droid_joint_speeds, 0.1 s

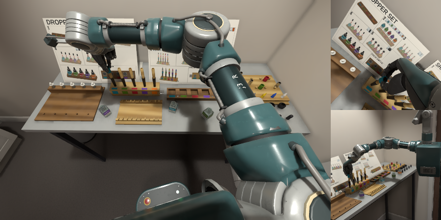R joints 97 7 -94 76 61 -80 80, 640 111 161, 0 1 -100, 99 -13 0, 12, tips 15 34 124, 23 60 125, 7 61 125, -10 43 56, -22 42 51. Torso joints 644. Base. Camera 123 -19 533, 53 -14 -83, -25 -97 0

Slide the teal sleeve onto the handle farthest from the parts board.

[-0.12, -0.01, -0.05, 0.01, -0.12, 0.06, 0.08, 1.00, 0.000, 0.000, 0.000, 0.000, 0.000, 0.000, 0.000, 0.000, 0.000, 0.000, 0.000, 0.000, 0.000, 0.000, 0.000, 0.000, 0.000, 0.000, 0.00]
